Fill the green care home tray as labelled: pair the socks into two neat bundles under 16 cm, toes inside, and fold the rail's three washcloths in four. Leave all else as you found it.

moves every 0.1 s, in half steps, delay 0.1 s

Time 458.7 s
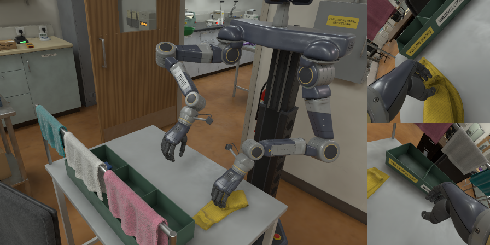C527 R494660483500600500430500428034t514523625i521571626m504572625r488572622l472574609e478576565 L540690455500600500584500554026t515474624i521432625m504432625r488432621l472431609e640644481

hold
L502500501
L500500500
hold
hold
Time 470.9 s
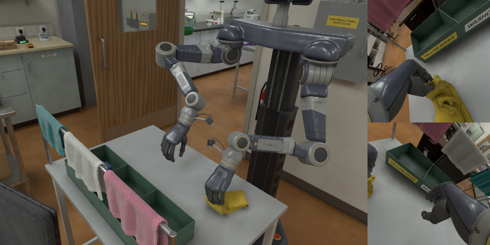C527 R494660483500600500430500428034t514523625i521571626m504572625r488572622l472574609e478576565 L531678444505600505567493574002t514465625i520446626m504449627r488453622l472451609e624640468

L536490532502504497500e525510524
L538496533504506495500e524510525
L538502533504506495500e523512532
L538506533504506495500e523514540
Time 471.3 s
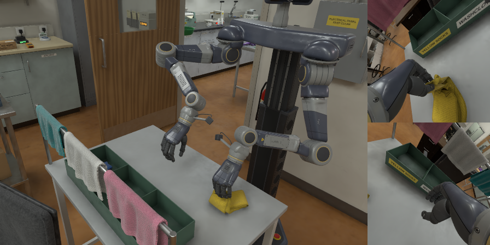C527 R494660483500600500430500428034t514523625i521571626m504572625r488572622l472574609e478576565 L539677451508599507569490571002t515465625i520446626m504449627r488453622l472451609e629642474

L539506532505506496500e522512544
L539510532505506496500e521512548
L536514529504506495500
L532520527504504495500
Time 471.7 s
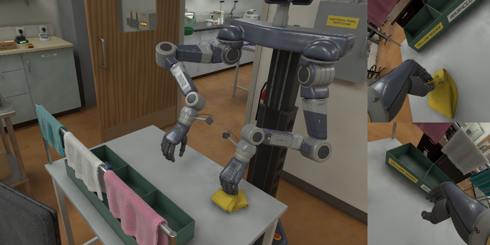C527 R494660483500600500430500428034t514523625i521571626m504572625r488572622l472574609e478576565 L547679458510599510572486568002t515465625i520446626m504449627r488453622l472451609e634646484

L528522523502504497500
L521518516
L514512511501502498500
L508506506
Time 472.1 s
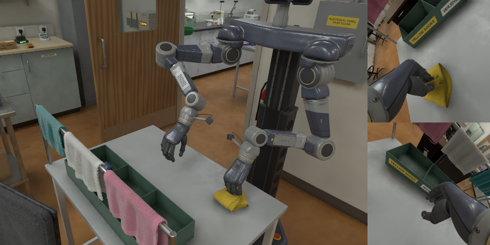C527 R494660483500600500430500428034t514523625i521571626m504572625r488572622l472574609e478576565 L552683462512599511573484566002t515465625i520446626m504450627r488453622l472451609e640646488

hold
hold
hold
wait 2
L506500505
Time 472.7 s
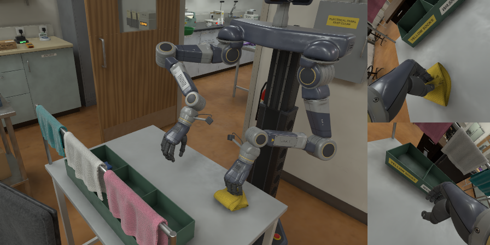C527 R494660483500600500430500428034t514523625i521571626m504572625r488572622l472574609e478576565 L552683463513599511574483565002t515465625i520446626m504450627r488453622l472451609e641645488

L508500509t502481493i500510496m501504497r499496501l499497501
L510498510t501498498i501494500m500490500r499485501l498485502
L510498507t500514499i500480499m500475501r499475501l498476501
L510498507t500520500i500481500m500481500r500476499l501478499
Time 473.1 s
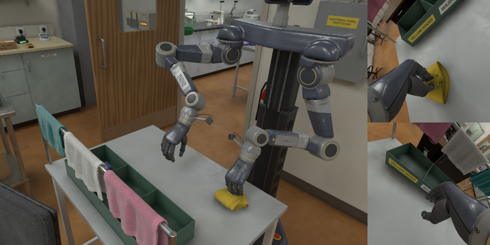C527 R494660483500600500430500428034t514523625i521571626m504572625r488572622l472574609e478576565 L554683464513599511574483565012t515466624i521439626m504438627r487438623l470436611e643644486

L510498507t500519500i500483499m500485498r501485499
L510498507t500509500i500492499r501493499l502492499
L510498510t500502500i500497499m500496499
L516498515
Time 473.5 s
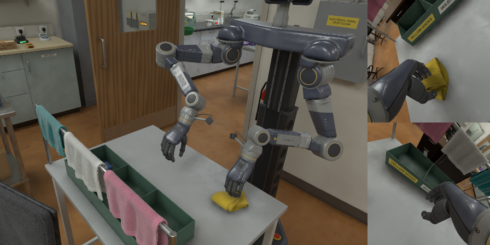C527 R494660483500600500430500428034t514523625i521571626m504572625r488572622l472574609e478576565 L555683466513599511574483565045t515484624i521423625m504424625r488423622l472422610e645643485

L523498520
L521498518
L516498515e515488484
L513498512e511488478
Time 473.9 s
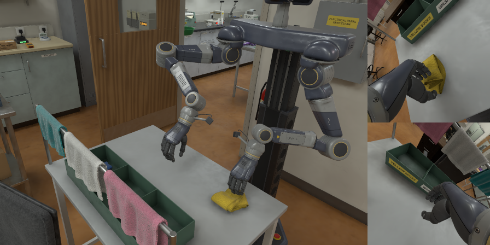C527 R494660483500600500430500428034t514523625i521571626m504572625r488572622l472574609e478576565 L559683469513599511574483566045t515483624i521423625m504423625r488423622l472421610e650641481

L513498512e511488478
L513500512e511490486
L512498511e508492493
L508498506
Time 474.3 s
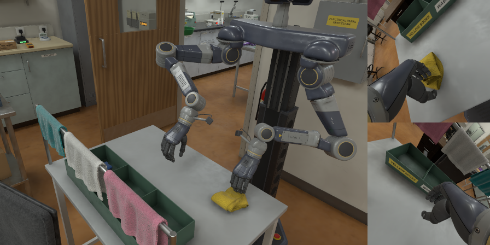C527 R494660483500600500430500428034t514523625i521571626m504572625r488572622l472574609e478576565 L562683471513599511574483566045t515483624i521423625m504423625r488423622l472421610e653638477

hold
hold
hold
L503486502496500505500e506490482
L503474502490500510500e512478467
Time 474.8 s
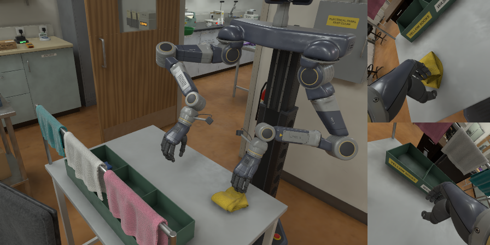C527 R494660483500600500430500428034t514523625i521571626m504572625r488572622l472574609e478576565 L562682472513599511574483566045t515483624i521423625m504423625r488423622l472421610e654637477

L503468502489500512500e516478472
L505472504492500511500
L503482502494500508500
hold
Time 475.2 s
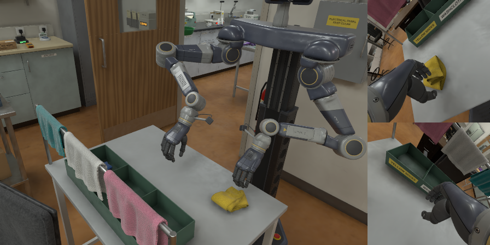C527 R495660483500600500430500428034t514523625i521571626m504572625r488572622l472574609e478576565 L563676472504600504575494566045t515483624i521423625m504423625r488423622l472421610e657633471

hold
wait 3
Lt500506501i500492500m500497500r500499500
Lt499524500i500474497m500482499r500490500l500496499
Lt500541491i500459489m500466494r500477498l499484496
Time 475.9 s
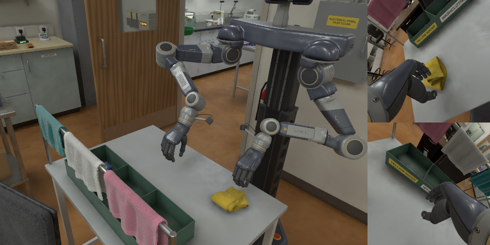C527 R494660483500600500430500428034t514523625i521571626m504572625r488572622l472574609e478576565 L562676472504600503575495566048t515485625i521421625m504422625r488422622l472421610e658633471

Lt499542483i500463486m500460488r500458488l498471489
Lt499529483i500476487m500467486r500460484l497463479
Lt500514490i500487491r500474487l498471478
Lt501505495m500490494r500488492
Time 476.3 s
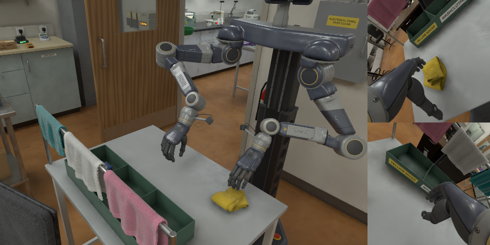C527 R494660483500600500430500428034t514523625i521571626m504572625r488572622l472574609e478576565 L562676472504600503575495566096t514533610i521375610m504376613r487377609l469384593e658633471

Lt501502497l500495494
hold
L497500498
L490500493
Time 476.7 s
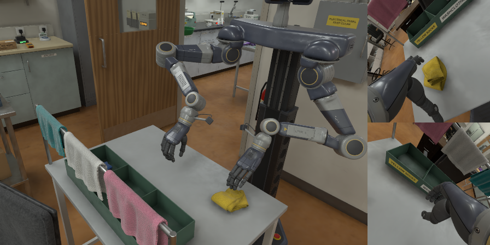C527 R494660483500600500430500428034t514523625i521571626m504572625r488572622l472574609e478576565 L562676472504600503575495566096t515536606i521371607m504369609r487370604l469375584e658633471

L481504486499500502500
L473506480498500503500
L471510478496500505500
L473516480496500505500
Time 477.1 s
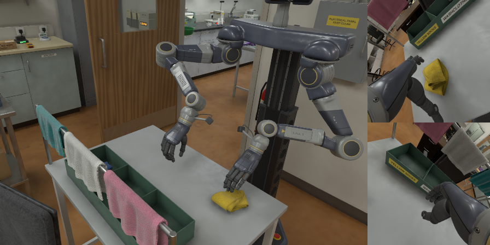C527 R494660483500600500430500428034t514523625i521571626m504572625r488572622l472574609e478576565 L558677468503600503575496566096t515536606i521371607m504369609r487369604l469375584e654635472

L478522483495500504500
L484526488
L489532492
L492540494
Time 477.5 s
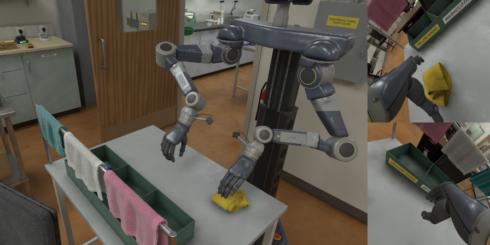C527 R494660483500600500430500428034t514523625i521571626m504572625r488572622l472574609e478576565 L553682464501600500575500566096t515536606i521371607m504369609r487369604l469375584e651637473

L495542496
L500540500
L502538501
L502536501
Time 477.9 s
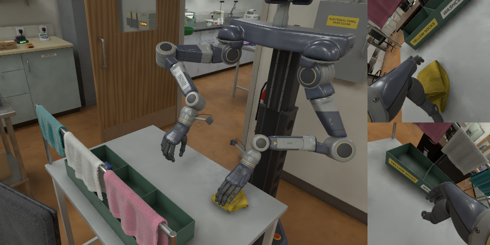C527 R494660483500600500430500428034t514523625i521571626m504572625r488572622l472574609e478576565 L552691463501600500575500567096t515536606i521371607m504369609r487369604l469375584e650637474

L502526501e500506510
L503514502
L502506501
hold
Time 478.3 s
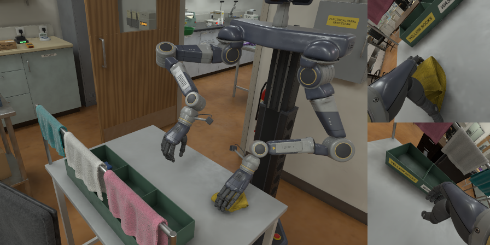C527 R494660483500600500430500428034t514523625i521571626m504572625r488572622l472574609e478576565 L552697463500600500575500567096t515536606i521371607m504369609r487369604l469375584e650638475

hold
hold
L502496501t500493507i500508507m500510508r500508507l502507508
Lt500488510i500511510m500513510r500512510l503510511
L502496501i500512510m500513510r500512509l502511511
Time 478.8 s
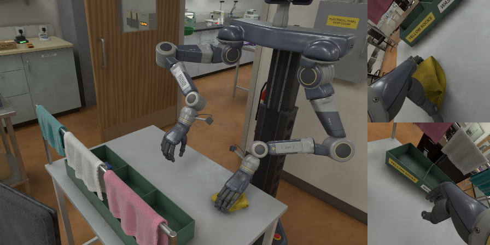C527 R494660483500600500430500428034t514523625i521571626m504572625r488572622l472574609e478576565 L552697463500600500575500567096t515535608i521372609m504371611r487371606l470377586e650638475

L502496501t500491506i500513509m500513509r500512508l501511509
L502496501i500515508m500513507r500511507l500511508
L503498502t500496502i500515506m500516505r500511506l500510507
L503500502t500496502i500514504m500516503r500511504l500509506
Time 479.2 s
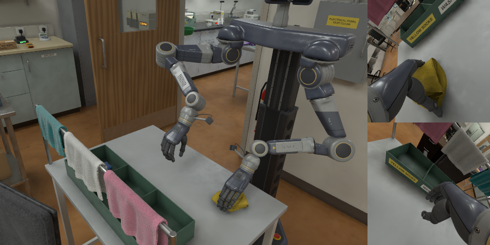C527 R494660483500600500430500428034t514523625i521571626m504572625r488572622l472574609e478576565 L551695463500600499575501566096t515522618i521392623m504387623r488389619l472393601e650638475

L503500502t500494503m500514502r500511502l501508504
L503500502t500491504i500510500r500513500l501506503
L503500502t500490504i500512500m500512501r500511500l500507503
L503500502t500489503i500512500m500513501r500511500l500501501
